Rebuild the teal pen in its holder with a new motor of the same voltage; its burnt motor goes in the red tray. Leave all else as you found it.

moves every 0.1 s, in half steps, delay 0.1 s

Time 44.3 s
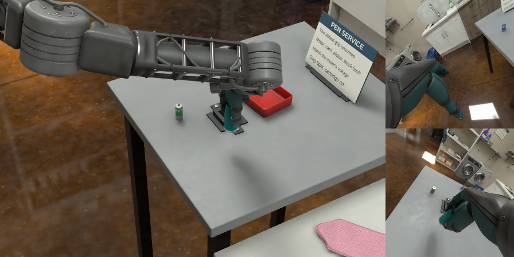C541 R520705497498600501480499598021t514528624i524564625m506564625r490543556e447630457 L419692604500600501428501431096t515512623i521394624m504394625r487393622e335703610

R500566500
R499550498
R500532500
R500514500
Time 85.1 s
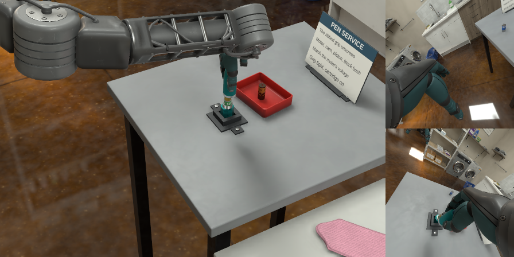C541 R520692515499600505479495598021t516527624i523563625m506562625r489543556e448629458 L420692604500600501428501431096t515512623i521394624m504394625r487393622e335702610

R500496535500422500500
R499496534500422500500
R500502529500436500500
R499512519498460501500
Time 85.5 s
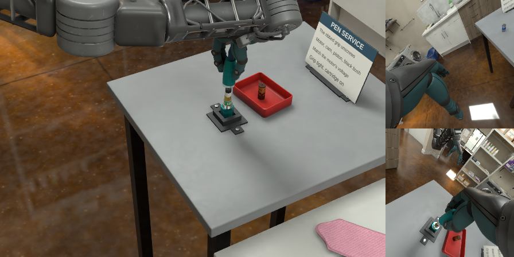C541 R520691521497600504435495576021t515527624i524563625m506563626r489543556e457630470 L420692604500600501428501431096t515512623i521394624m504394625r487393622e335702610

R500516506498480501500
hold
R500502500
hold
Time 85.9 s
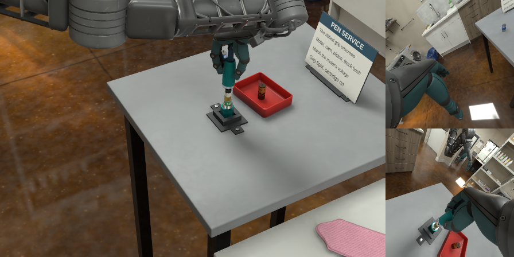C541 R520693523497600503426495567021t515527624i524563625m506563626r489543556e461631478 L420692604500600501428501431096t515512623i521394624m504394625r487393622e335702610

hold
hold
Rt501511497i499495499m500493497
hold
hold
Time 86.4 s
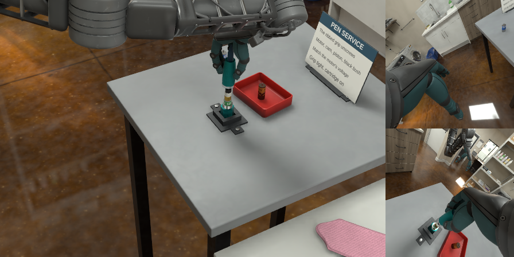C541 R520693523497600503426495567021t515527624i524563625m506563626r489543556e461631478 L420692604500600501428501431096t515512623i521394624m504394625r487393622e335702610

R499506498501494498500
R499514498503486495500
R500522500503464497500
R500528500500444500500
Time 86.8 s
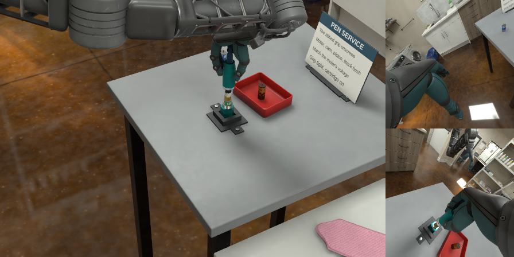C541 R520695522498600504421496561021t515527624i524563625m507563625r489543556e462632480 L420692604500600501428501431096t515512623i521394624m504394625r487393622e335702610

R501534502500434500500
R499538502500438500500
R498534501500454500500
R500526500498472501500
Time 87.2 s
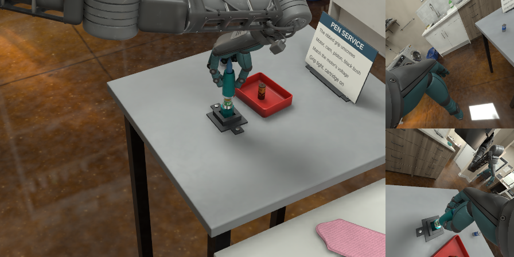C541 R520702523497600504403496525021t515527624i524563625m507563625r489543556e466635490 L420692604500600501428501431096t515512623i521394624m504394625r487393622e335702610

R502514499
hold
hold
hold
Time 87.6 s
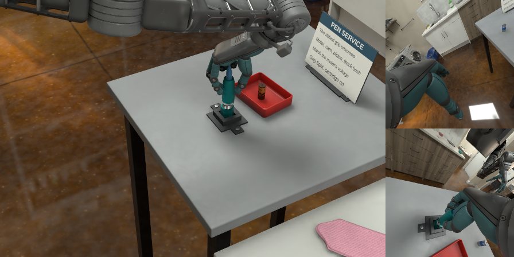C541 R520705523496600503401496512021t515527624i524563625m507563625r489543556e467637494 L420692604500600501428501431096t515512623i521394624m504394625r487393622e335702610

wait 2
R500502500
R498502501498498501500
R498506501
R500508500
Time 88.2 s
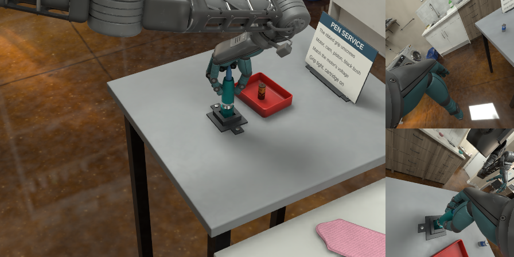C541 R519706523496600502401496512021t515527624i524563625m507563625r489543556e467637494 L420692604500600501428501431096t515512623i521394624m504394625r487393622e335702610

R499510498
R500508500t502511497e501498502
Re501494502
hold
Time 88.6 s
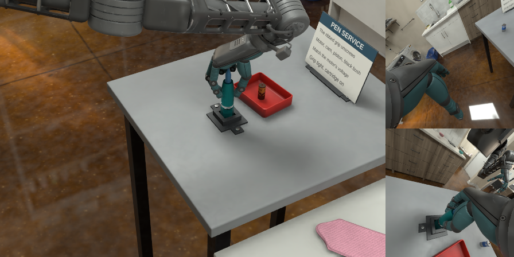C541 R519708523496600502401496512021t516527624i524563625m507563625r489543556e467637495 L419693604500600501428501431096t515512623i521394624m504394625r487393622e335702610

hold
Rt500510498m500495498
R500502500500504500500t500508499i499496499m500496499
R500502500500520500500
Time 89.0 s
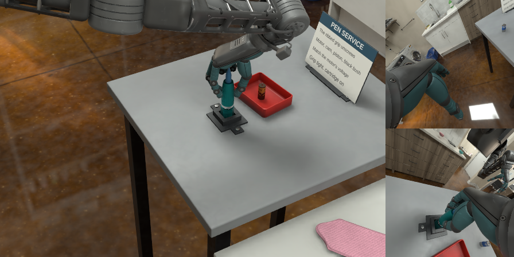C541 R519708523496600502401496512021t516527624i524563625m507563625r489543556e467637495 L420692604500600501428501431096t515512623i521394624m504394625r487393622e336703610

R499500498500542500500t500508498
R499502498500572500500t500509498m499495498
R499502498500598500500t500511497i499495498
R499502498500610500500t501512497m499494497
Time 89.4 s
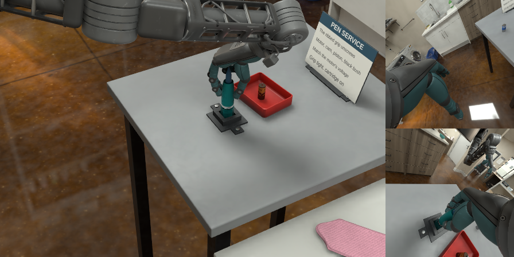C541 R520708523497600503413496549021t516527624i524563626m506563626r489543556e465637488 L420692604500600501428501431096t515512623i521394624m504394625r487393622e335703610

R499502498500614500500
R500500500500614500500t501511497
R498500501502614499500
R498502501502606499500
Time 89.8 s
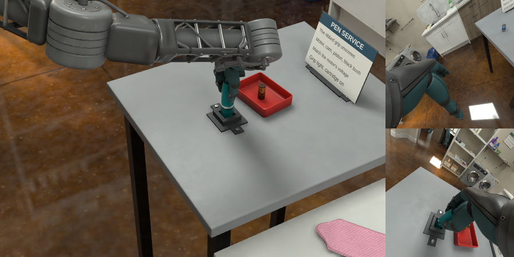C541 R520708523500600503477497597021t516527624i524564625m506563625r489543556e454633466 L420692604500600500428501431096t515512623i521394624m504394625r487393622e336703610

R498502501502596499500e444482437
R500502500500582500500
R498500501499566498500
R498500501501556498500
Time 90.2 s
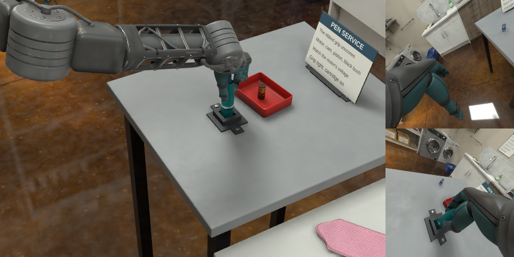C541 R520708523502600503542497591021t516527624i524563625m506563625r489543556e442629452 L419692604500600501428501431096t515512623i521394624m504394625r487393622e336703610

R498502501502552499500
R500502500501552502500
R500500500500550500500e494496493
R498500501500550500500
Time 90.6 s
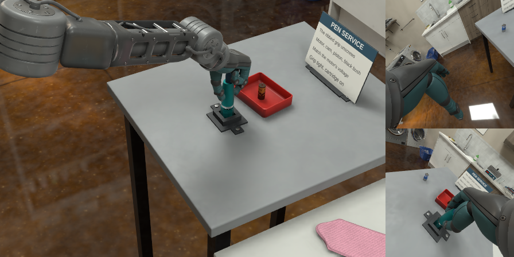C541 R520708523503600502572496569021t516527624i524563625m506563625r489543556e439625450 L420692604500600501428501431096t515512623i521394624m504394625r487393622e336703610

R499502502500552500500t499511497
R501502502500552500500e504512501
R501502502500560500500
R500502500500574500500
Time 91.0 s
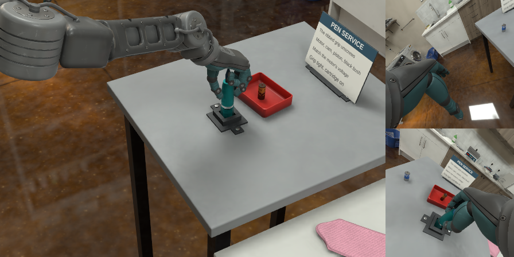C541 R520708523504600501593496538021t515527624i524563625m506563625r489543556e438626449 L420692604500600501428501431096t515512623i521394624m504394625r487393622e335703610

R500502500500586500500
R501502502500598500500
R501502502500608500500
R502502499498614501500
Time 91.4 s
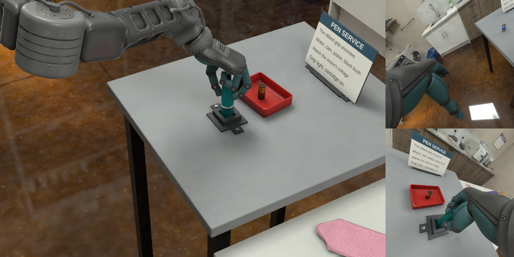C541 R520708523503600499596497474021t514528624i524563625m506563625r489543556e445630455 L420692604500600501428501431096t515512623i521394624m504394625r487393622e336703610

R500502500498616501500t502511498e567520586
R500502500498614501500
R500500500498614501500
R498502501499614502500
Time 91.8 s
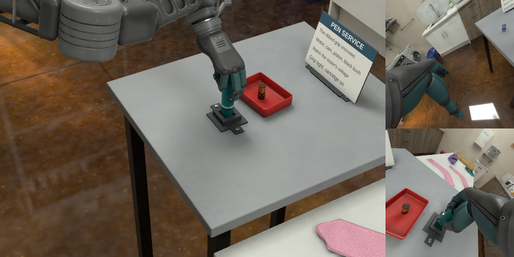C541 R520708523502600497536496407021t515527624i524563625m506563625r489543556e460635476 L419692604500600501428501431096t515512623i521394624m504394625r487393622e335703610

R498502501499610502500
R498502501499588502500
R500502500501560502500e514506540
R500502500501530502500
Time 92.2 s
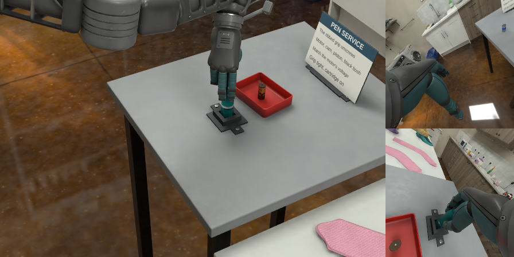C541 R520708523498600496477496403021t515527624i524563625m506563625r489543556e465638487 L420692604500600501428501431096t515512623i521394624m504394625r487393622e335703610

hold
R498502501
R498502501500500500500
Rt501510498m501495499
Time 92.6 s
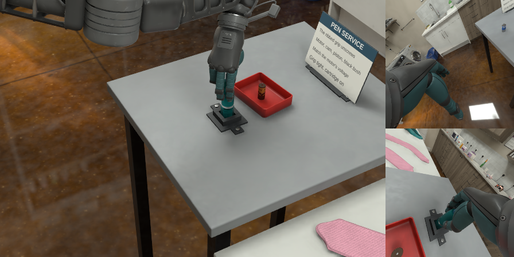C541 R520708523498600497469496405021t515527624i524563625m506563625r489543556e465638489 L420692604500600501428501431096t515512623i521394624m504394625r487393622e336703610

Rt501506498i499497499m500497499
R500502500500496500500t500502500i500499500m500499500
R500502500500490500500t500499500i500501500m499501500
R500500500500476500500t500497500i500503500m500503500
R500500500500456500500t500495500i500505500m500505500
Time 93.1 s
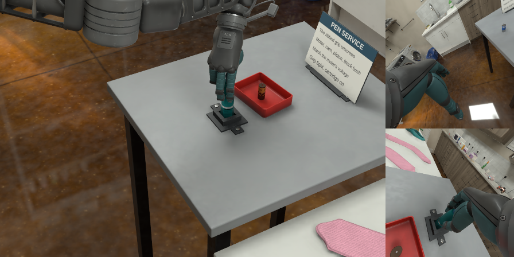C541 R520708523498600497474496404023t515526624i524565625m506564625r489543556e465638489 L420692604500600501428501431096t515512623i521394624m504394625r487393622e336703610

R498500501500428500500t500493500i500508500m500509500r500498504
R498500499500404500500t500496500m500507500r501497506
R498500499500392500500i500504500r501497507
R498500499500388500500r501499506
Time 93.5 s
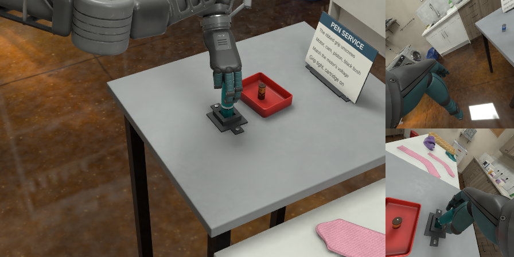C541 R519708523500600496530496405037t515520624i524572625m506573625r490540560e462636480 L420692604500600501428501431096t515512623i521394624m504394625r487393622e336703610

R498500499502388499500
R498500499502388499500r500501503
R499500496500388500500
R499500498500390500500
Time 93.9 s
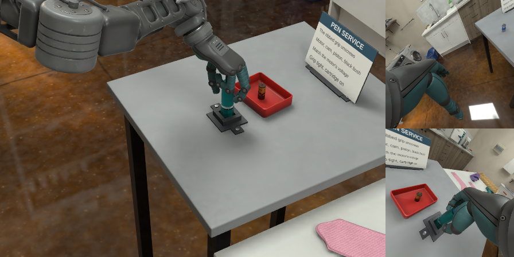C541 R519708523503600497591496458038t515520624i524573625m506573625r490540565e451632462 L420692604500600500428501431096t515512623i521394624m504394625r487393622e336703610

R501498498502398501500e442484444 Le498500501
R501500498502406501500
R503498497504420501500e473476479 Le499500498
R503498497502436499500
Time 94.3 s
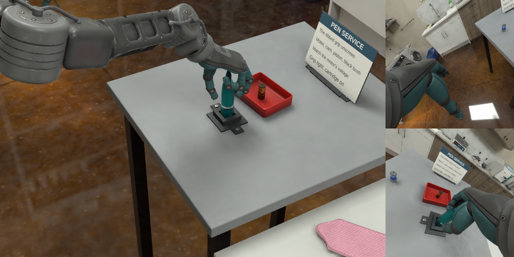C541 R519708522503600500593497536038t515520624i524573625m506573625r490540566e438627449 L419692604500600501428501431096t515512623i521394624m504394625r487393622e335703610

R503498497502448499500e499474502
R504498499502452499500
R503500497500454500500
R504500499500454500500
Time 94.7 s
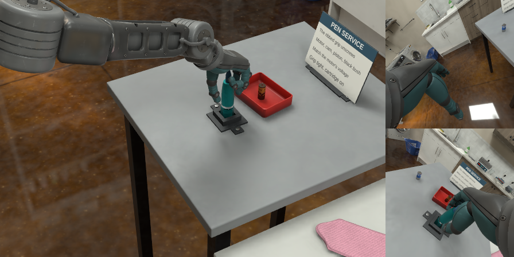C541 R519708522504600502577496564038t515520624i524573625m506573625r490540566e438623449 L420692604500600501428501431096t515512623i521394624m504394625r487393622e335703610

R502502499500452500500
R501500502500450500500
R501498502500450500500
R501500502501446502500
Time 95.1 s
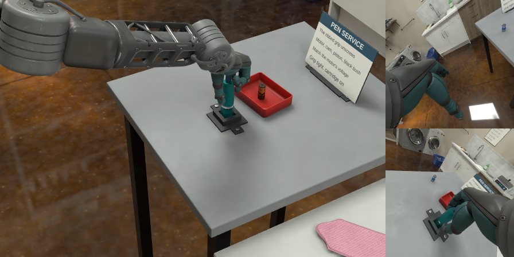C541 R520708522503600503551496586038t515520624i524573625m506573625r490540566e440625451 L419692604500600501428501431096t515512623i521394624m504394625r487393622e336703610

R502500499501430502500
R502500501502416499500
R503498503502404499500
R503498503500394500500
